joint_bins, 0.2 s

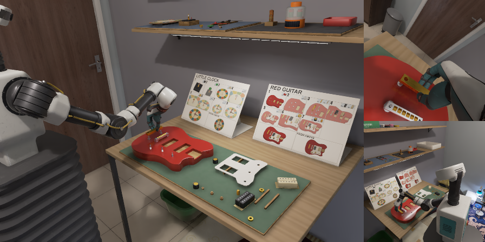R joints 49 0 62 39 -98 -73, 611 -102 876, 3 3 -100, 15 99 3, 13, tips 15 33 124, 24 61 125, 6 60 125, -10 43 56, -22 42 51. Torso joints 348. Base. Camera -356 -1018 1504, 72 55 -41, 58 -81 -8

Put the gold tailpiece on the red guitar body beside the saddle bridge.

130 127 123 125 129 126 0 128 128 128 128 128 128 128 128 128 128 128 128 128 128 128 128 128 128 128
